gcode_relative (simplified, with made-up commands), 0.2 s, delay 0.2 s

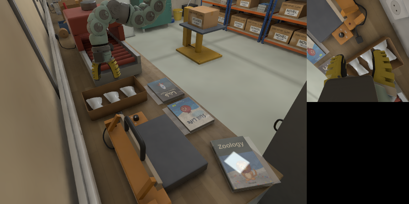R 454 -133 260, 23 12 -96, 30 -95 -4, 55. Camera 983 256 630, -72 -27 -64, -30 95 -7

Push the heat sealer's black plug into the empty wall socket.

G91 G1 X-0.1 Y-0.9 Z-0.4 A0.0 B0.0 C0.0 S54.0
